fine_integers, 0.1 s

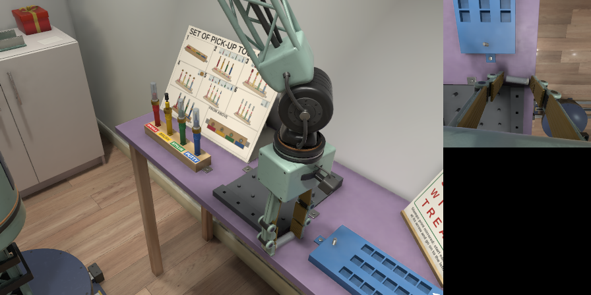R 522 -674 19, 1 0 -100, -99 13 -1, 71. Camera 74 -961 637, 54 59 -59, 74 -67 1
52166,-67421,1907,-20669,23601,-84,7146

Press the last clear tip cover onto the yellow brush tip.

52131,-67432,1903,-20667,23603,-84,3144
